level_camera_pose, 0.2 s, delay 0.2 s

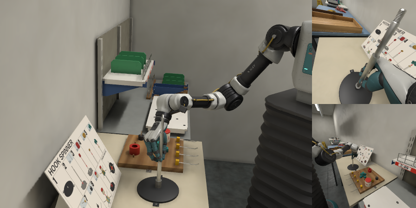R 53 638 1100, 25 93 -26, -73 0 -68, 7, tips 14 37 124, 24 56 125, 6 60 125, -10 40 61, -21 39 55. Base. Camera 764, 2 35 93, 100 -6 0
R513659525525593474427500432007t500500500i500500500m500500500r500500500l500500500 B500500500

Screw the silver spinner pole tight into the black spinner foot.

R513659525502593464400500494000t503520492i497491496m499488494r500501495l500502497
